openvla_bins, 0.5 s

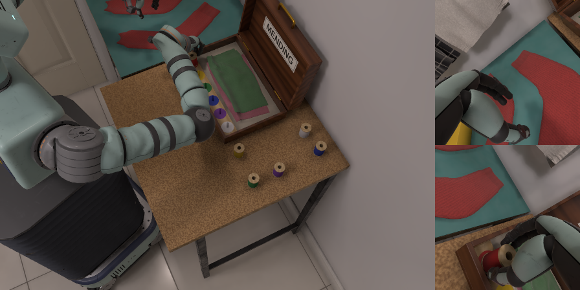R -86 -293 1400, 0 44 90, 64 -69 33, 34, tips 12 15 104, 18 61 105, 3 63 105. L -230 -446 1406, 1 44 90, -70 64 -31, 44, tips 13 -11 104, 17 -68 105, 3 -68 105. Base. Camera 1189, 0 -44 -90

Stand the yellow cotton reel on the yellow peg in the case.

147 155 84 127 133 139 138 128 128 128 128 129 128 128 128 128 128 128 128 128 128 128 141 128 128 128 128 128 128 128 128 128 128 128 128
